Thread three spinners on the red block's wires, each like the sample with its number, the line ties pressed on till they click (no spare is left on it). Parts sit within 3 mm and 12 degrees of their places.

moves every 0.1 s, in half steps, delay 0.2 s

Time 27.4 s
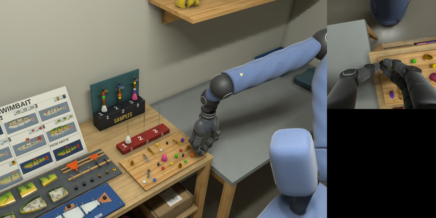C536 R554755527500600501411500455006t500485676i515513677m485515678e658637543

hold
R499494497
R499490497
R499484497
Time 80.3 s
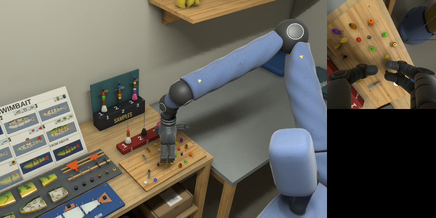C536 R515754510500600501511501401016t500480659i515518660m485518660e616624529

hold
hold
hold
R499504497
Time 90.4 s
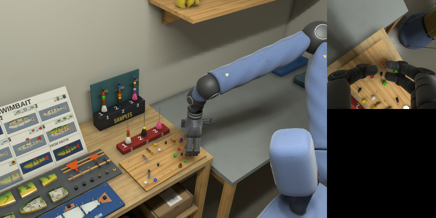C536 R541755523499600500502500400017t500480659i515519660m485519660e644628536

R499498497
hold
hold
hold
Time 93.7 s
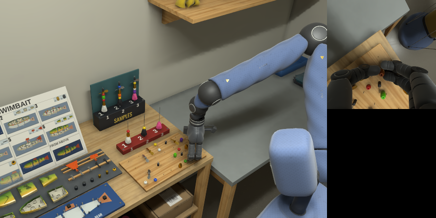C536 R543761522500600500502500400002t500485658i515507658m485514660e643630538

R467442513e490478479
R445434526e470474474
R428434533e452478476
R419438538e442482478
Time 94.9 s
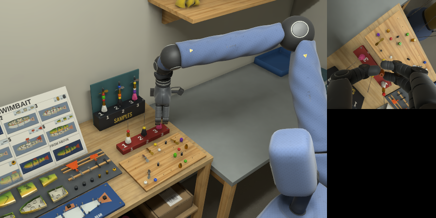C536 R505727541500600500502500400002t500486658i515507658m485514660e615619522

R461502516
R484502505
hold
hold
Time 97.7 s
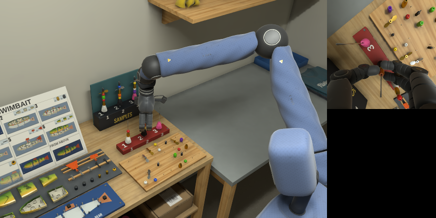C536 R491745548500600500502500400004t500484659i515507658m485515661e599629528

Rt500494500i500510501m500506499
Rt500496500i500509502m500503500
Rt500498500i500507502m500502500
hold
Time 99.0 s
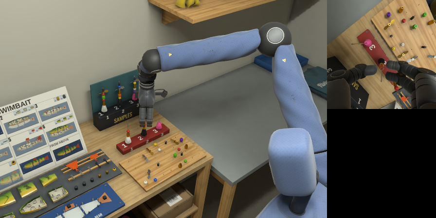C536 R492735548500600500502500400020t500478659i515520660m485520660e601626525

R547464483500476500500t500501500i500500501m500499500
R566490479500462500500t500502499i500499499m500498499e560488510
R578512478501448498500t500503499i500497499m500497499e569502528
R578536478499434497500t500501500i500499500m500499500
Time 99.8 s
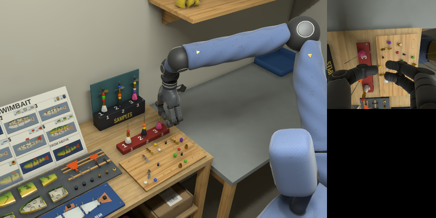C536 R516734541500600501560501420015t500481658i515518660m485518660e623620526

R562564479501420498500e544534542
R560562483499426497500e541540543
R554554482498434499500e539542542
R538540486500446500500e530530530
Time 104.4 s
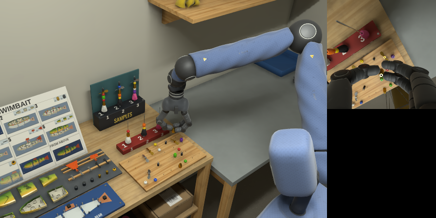C536 R519740541500600500600500505004t500485659i515509659m485515660e627625532

R408444523m500496498e411494462
R409462522m500495498e409504468
R429484516t500503498i500499499
R457500510t500504498m500495497
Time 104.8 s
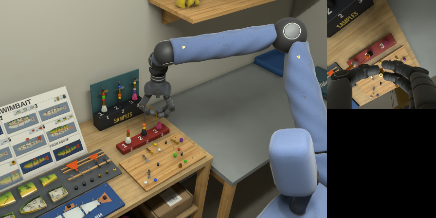C536 R500726546500600500600500505004t500485659i515509659m485514661e609621523

R482502504m500494497
Rt500503498m500495497
Rt500502499i500501501m500496498
hold
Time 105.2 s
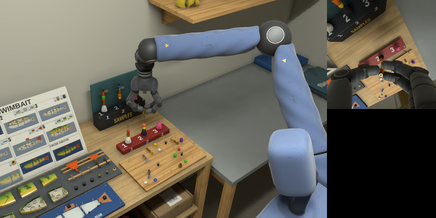C536 R489725550500600500600500505004t500485659i515508659m485514661e598623520

hold
R499504497
R501506498
R503508499
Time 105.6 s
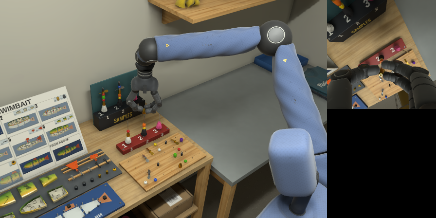C536 R489725549500600501600500505005t500485659i515509659m485514661e599623520

R501508498
R499508497
R499508497
R500504496
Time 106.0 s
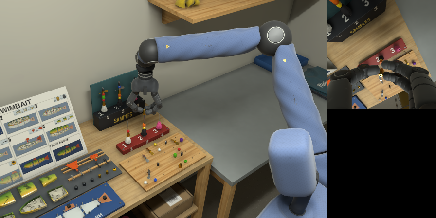C536 R489727550500600501600500505005t500484659i515509659m485514661e599624521

R500500496
hold
hold
R499506497
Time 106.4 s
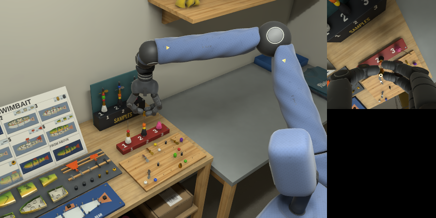C536 R489728550500600501600500505005t500484659i515509659m485514661e599624522

R499518497m500495498
R499534497m500496498
R501544498
R501542498
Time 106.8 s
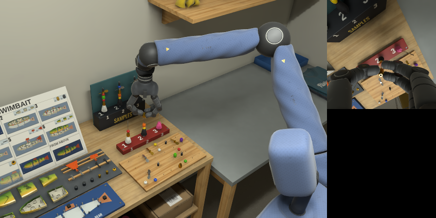C536 R489731550500600501600500505005t500484659i515509659m485514661e599625523

R499530497t500502499m500497498
R499514497t500501500m500499500
R500502496t500499500i500501500m500501500
Rt500497500i500503500m500502500
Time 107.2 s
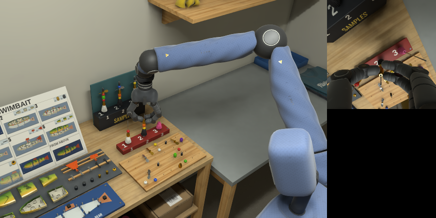C536 R489740550500600501600500505005t500484659i515509659m485514660e598629527

Rt500496500i500504500m500504500
Rt500495500i500505500m500505500
Rt500496500i500508501m500505500
Rm500503500
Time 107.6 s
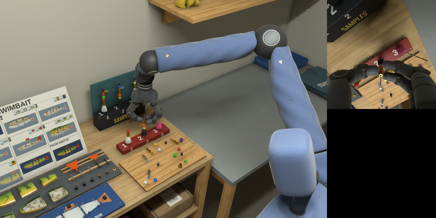C536 R490740550500600501600500505011t500481659i515512659m485517661e598630528

Ri500505500
hold
hold
Ri500501500
hold
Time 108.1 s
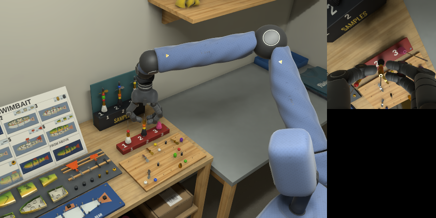C536 R490740550500600501600500505020t500478659i515520660m485520661e598630528

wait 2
R499486497
R500474496
R501462485
R500458469t500501499m500499499
R500466442t500503499i500499500m500498499
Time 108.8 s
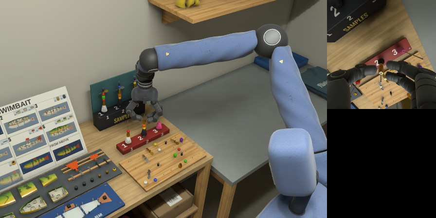C536 R490737550500600501600500505020t500478659i515520660m485520661e599629527

R504486417500498500500t500502500e506484487
R507514405500494500500t500502499e506494496
R508536408498492499500t500503498i500498499m500497499e501508507
R509558415498488499500t500500501i500499500m500499500
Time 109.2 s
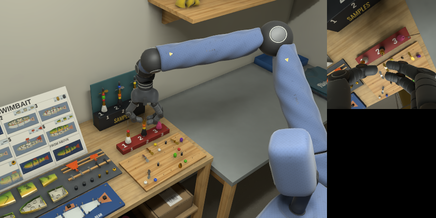C536 R490732536500600501600500506017t500480659i515519660m485519660e601624523

R509568424498486499500t500499501
R510572431498486499500i500500501m500501501
R509570442500486500500
R504556464499488502500
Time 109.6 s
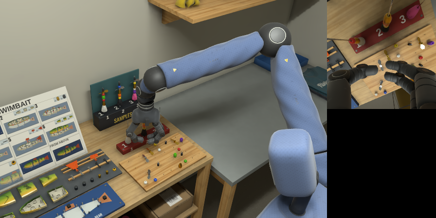C536 R492745519500600501599499515015t500480659i515518660m485518660e600626525

R502538483497492501500
R500518496
R501504498500498500500
hold
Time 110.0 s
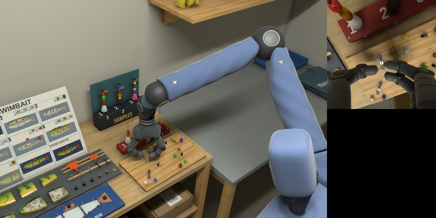C536 R493756513500600500598500522016t500480659i515518660m485518660e597632529

hold
R501504498500498500500
R500512500500496500500
R500520500
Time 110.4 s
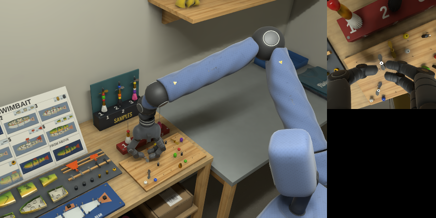C536 R493756513500600501597500523016t500480659i515518660m485518660e597632529

R499522497e489508504
R500518496e490506502
R500510496e493508505
hold
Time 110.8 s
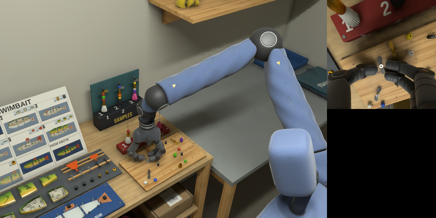C536 R493761513500600500597500524016t500480659i515518660m485518660e596633530

hold
Rt500505500i500496500m500496500
R499498497i500495500m500495500
Rt500505500i500495500m500495500
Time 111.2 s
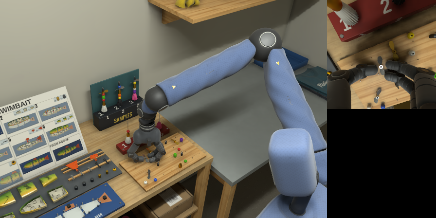C536 R493762513500600500597500524016t500480659i515518660m485518660e596634531

Rt500504500i500495500m500495500
Rt500503500i500495500m500495500
Rt500503500i500495500m500495500
Rt500499500i500499500m500499500
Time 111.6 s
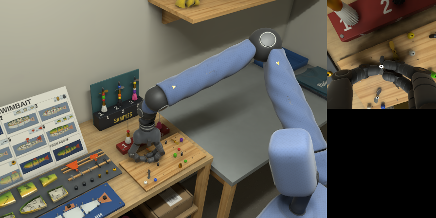C536 R493762513500600500597500524004t500486659i515512660m485512660e596634531

Rt500501499i500499499m500499499
Rt500502497i500498498m500499498
Rt500503498
Rt500503498i500497499m500498499
Rt500503499
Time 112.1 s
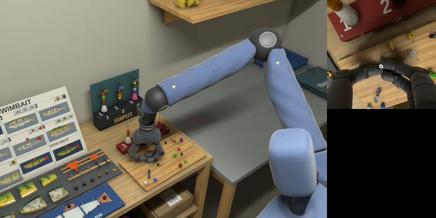C536 R493762513500600500597500524002t500486658i515511660m485510660e596634531

hold
hold
R499496497
R499490497
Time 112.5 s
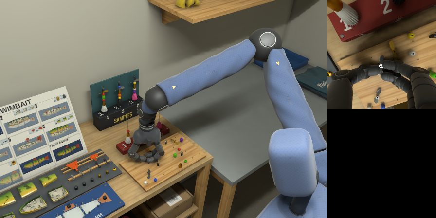C536 R493762513500600500597500524001t500487658i515511660m485510660e596634531

R499486497
R500480500
R498462508500502500500
R496442518500508500500
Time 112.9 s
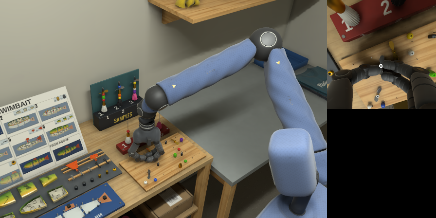C536 R493761513500600500597500524001t500487658i515511660m485510659e596633530

R494428535501522498500
R492424552501538498500
R490424560500552500500
R488426564500560500500e504490491
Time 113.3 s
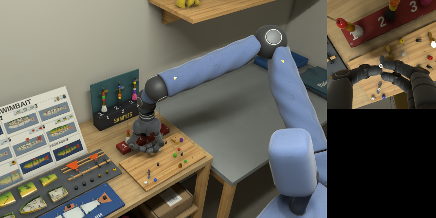C536 R493750518500600500599500517001t500487658i515511661m485510659e599630528

R488426564503564499500
R488428561503566499500
R488440561503564499500
R489460562500558500500
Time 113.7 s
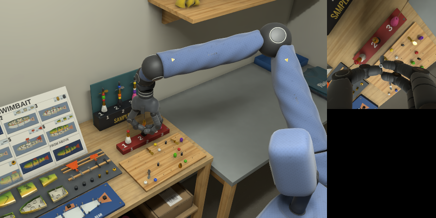C536 R491736530500600500598500481001t500487658i515511661m485510659e601627526

R490484547500548500500e482504496
R495500529503538499500e484496487
R497500510503520499500e489496490
hold
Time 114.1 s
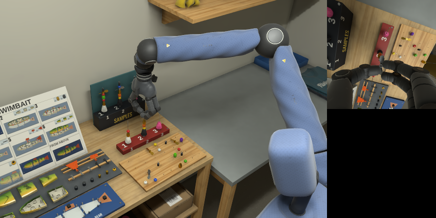C536 R488725545500600499577499436001t500487658i515511661m485510659e599628526

R499498497502500501500i500497498m500499501
hold
hold
hold
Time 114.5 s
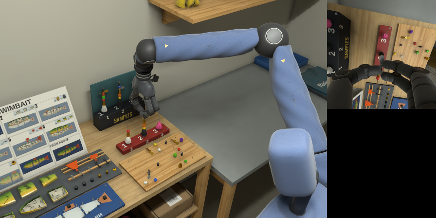C536 R488726546500600500571500429001t500487658i515511660m485510660e598627524

R499502497
R499506497
R499508497
R497508496
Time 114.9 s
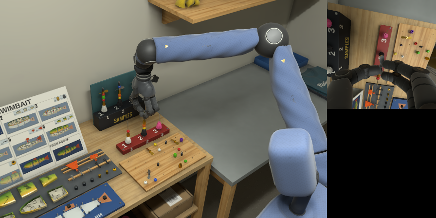C536 R488726546500600500571500430001t500487659i515511660m485510661e598627524

R499498497
hold
hold
hold
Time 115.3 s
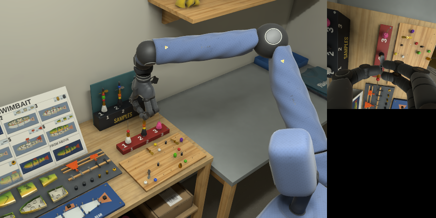C536 R488727546500600500571500430001t500487658i515511660m485510661e598627525

hold
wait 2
R500494496
R500492496
Ri500496498m500498499
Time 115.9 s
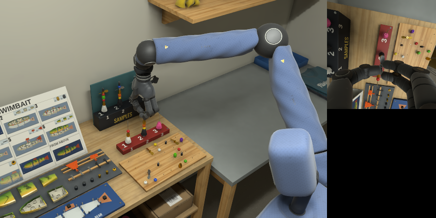C536 R488727546500600500571500430001t500487658i515511660m485510661e598627525

hold
R498500495
R498504495
R499508497
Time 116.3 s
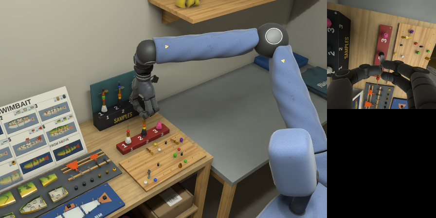C536 R488727546500600500571500430001t500487658i515511660m485510660e598627525

R501508498
R499508497
Rt500502499m500499499
hold
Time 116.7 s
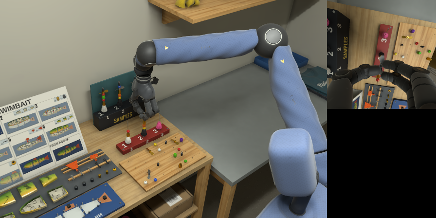C536 R488728546500600500571500430001t500487658i515511660m485510660e598628525

hold
R500498496
R501498494t500501500i500497498
hold
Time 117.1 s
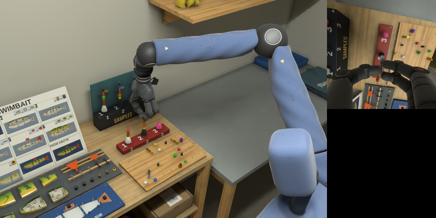C536 R488729546500600500571500430001t500487658i515511660m485510660e598628526

hold
R498496495t500502499
hold
Ri500497498
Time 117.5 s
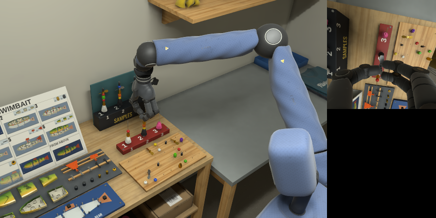C536 R488729546500600500571500430001t500486659i515510660m485510660e598628526

R501498498t500503498m500498499
R500498500
hold
hold
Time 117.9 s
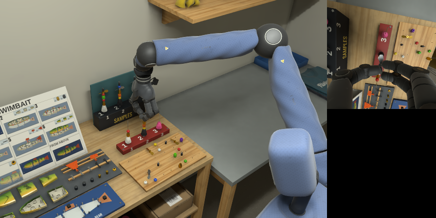C536 R488729545500600500571500430001t500486659i515510659m485510660e598628526

R498508499
R501520498
R501530498
R501530498t500502499i500498499m500499500
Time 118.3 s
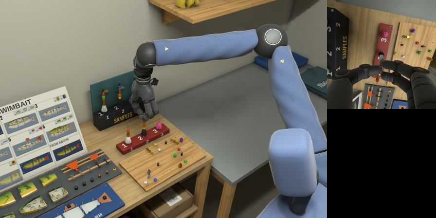C536 R488730546500600500571500430001t500487659i515510660m485510660e598628526

R499518497t500501500i500499500
Rt500499500i500501500m500501500
Rt500497500i500502500m500502500
Rt500496500i500504500m500504500
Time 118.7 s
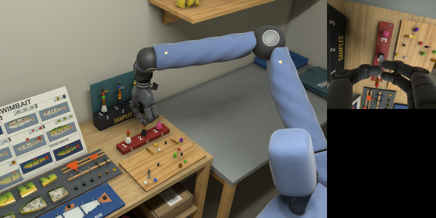C536 R488735546500600500571500430001t500487659i515511660m485510660e598631529

Rt500495500i500505500m500505500
Rt500494500i500508500m500508500
hold
hold
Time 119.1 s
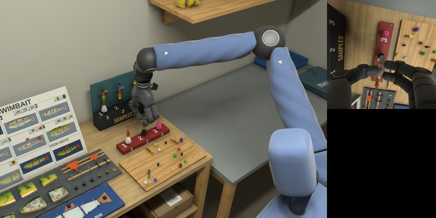C536 R488735546500600500571500430010t500482659i515515660m485514660e598631529

Rm500502500
hold
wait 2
R499484497
R501470498
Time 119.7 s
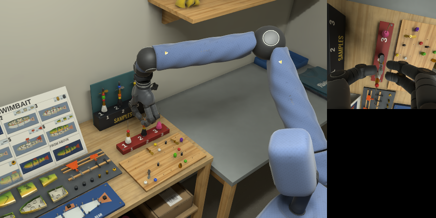C536 R488735546500600500571500430019t500478659i515520660m485520660e598631529

R511454496
R524446496500502500500t500501500
R553456497500508500500t500503499i500499500m500498499e551478501
R582476496500516500500t500502500i500498500m500499500e577484516
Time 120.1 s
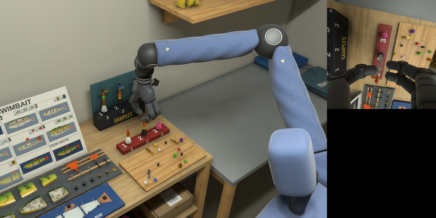C536 R489729546500600500571500430019t500478659i515520660m485520660e599629527

R602492497498522499500t500502500i500499500m500499500e596494528
R606500497498524499500t500502499i500498499m500498499
R600522496499528497500t500499500i500500501m500499500
R589546495501532498500
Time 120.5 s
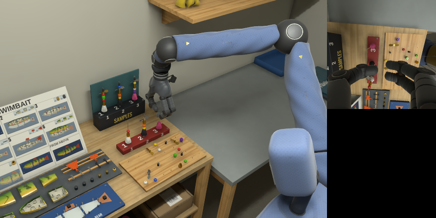C536 R508724546499600500561501421016t500481658i515519660m485519660e616625529

R570574495499532497500t500499501i500500501m500501501
R554592495498530499500e540552549
R544600497498528499500e530554548
R540590496501528498500e525552544
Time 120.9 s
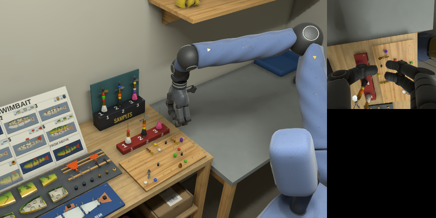C536 R525736545500600500542501409016t500480658i515519660m485518660e634630538

R531568496500522500500e519542534
R521544495500516500500
R511518496500510500500
hold
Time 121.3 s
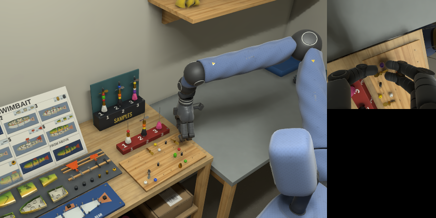C536 R533754545500600500525500403016t500480659i515519660m485519660e639640547

hold
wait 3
R500498500
hold
hold
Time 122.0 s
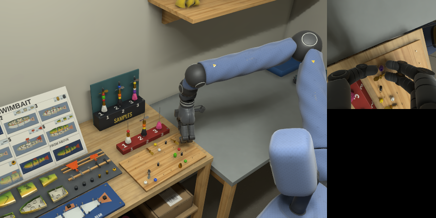C536 R534756545500600500522500402016t500480659i515519660m485519660e640642548

hold
R499504497
R499510497
R499518497
R499520497
